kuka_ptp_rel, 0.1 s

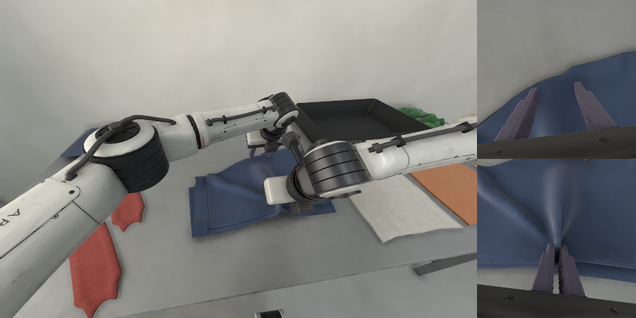R joints 99 44 -99 139 67 -85 94, 389 -140 56, 42 2 -91, 4 -100 0, 8. L joints 89 -18 -92 48 67 -79 71, 592 -134 44, 43 1 -90, 4 -100 0, 60. Torso joints 267. Base. Head -6 43. Camera 153 -8 442, 73 -7 -68, -10 -100 0

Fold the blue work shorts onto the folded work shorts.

R: PTP_REL {A1 1.19, A2 0.09, A3 0.13, A4 -0.31, A5 1.49, A6 0.28, A7 -0.47}
R: GRIP(7.1)
L: PTP_REL {A1 0.10, A2 0.10, A3 0.07, A4 0.24, A5 0.07, A6 -0.15, A7 0.06}
L: GRIP(70.6)
